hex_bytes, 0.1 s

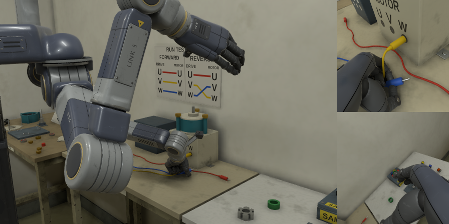R 98 47 759, 16 56 81, 96 12 -27, 96, tips 15 -12 123, 21 106 124, 4 106 125, -13 107 122, -28 104 102. L 57 542 1231, 36 91 18, 44 0 -90, 0, tips 17 -37 104, 19 -58 106, 6 -44 69, -10 -40 62, -21 -40 56. Base. Camera 1299, -1 22 97, 100 3 0

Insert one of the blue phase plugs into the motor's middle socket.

8008008008008008000008008008008008008008008008008008008008008008007CE80C7EF800800800FFF7F782881F7F67E181F8007FF7F38018007F0800800800800800800
